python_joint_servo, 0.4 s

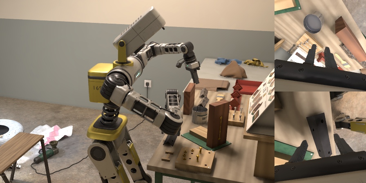R joints 65 11 -89 113 66 -96 15, 285 27 868, 0 0 -100, -100 8 0, 74. L joints 110 86 -96 123 89 -87 -117, 386 362 1051, 30 -1 -95, -43 89 -14, 24. Torso joints 426. Base. Camera 477 -1584 1667, -21 92 -33, 97 22 0
right.servo_j([1.127, 0.190, -1.545, 1.966, 1.145, -1.681, 0.260])
right.gripper.move(0.074)
left.servo_j([1.919, 1.509, -1.670, 2.146, 1.547, -1.518, -2.034])
left.gripper.move(0.024)
torso.move(0.426)
base.move(0.000, 0.000, 0.000)

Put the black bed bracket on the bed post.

right.servo_j([1.080, 0.195, -1.600, 1.923, 1.076, -1.622, 0.227])
